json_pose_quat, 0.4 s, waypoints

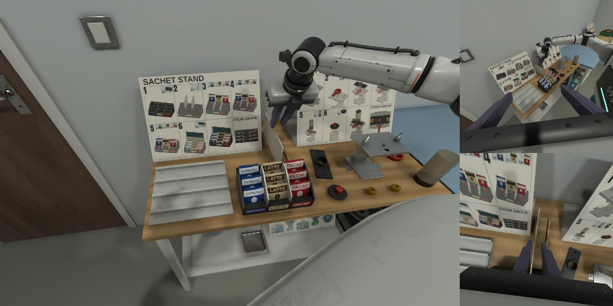R 527 -483 162, 31 -14 -94, -41 -91 0, 24. L 333 83 462, 34 -78 -53, -90 -44 7, 128. Base. Camera 139 -44 570, 60 -39 -70, -54 -84 0
{"right": {"position": [0.527, -0.483, 0.162], "rotation": [0.036, 0.963, -0.205, 0.169], "gripper": 0.024}, "left": {"position": [0.333, 0.083, 0.462], "rotation": [0.281, 0.750, -0.451, 0.393], "gripper": 0.128}, "base": [0.000, 0.000, 0.000]}

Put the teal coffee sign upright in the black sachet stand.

{"right": {"position": [0.527, -0.482, 0.108], "rotation": [0.036, 0.963, -0.206, 0.169]}}
